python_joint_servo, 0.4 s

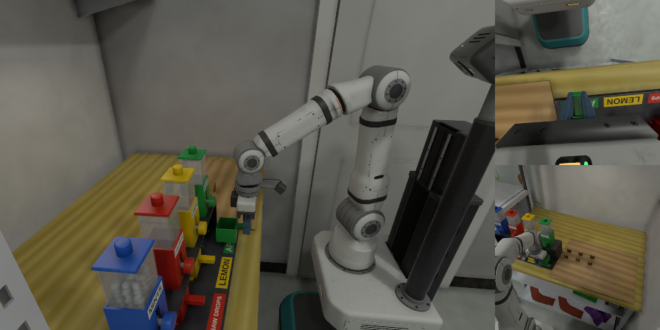R joints -16 -1 123 0 58 17, 411 103 67, 0 0 -100, 2 100 0, 13. Torso joints 284. Base. Camera 376 688 549, 6 -90 -43, -100 -8 2
arm.servo_j([-0.286, -0.012, 2.140, -0.002, 1.017, 0.303])
arm.gripper.move(0.013)
torso.move(0.284)
base.move(0.000, 0.000, 0.000)

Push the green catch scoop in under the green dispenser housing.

arm.servo_j([-0.283, 0.011, 2.130, 0.000, 1.005, 0.281])
arm.gripper.move(0.008)
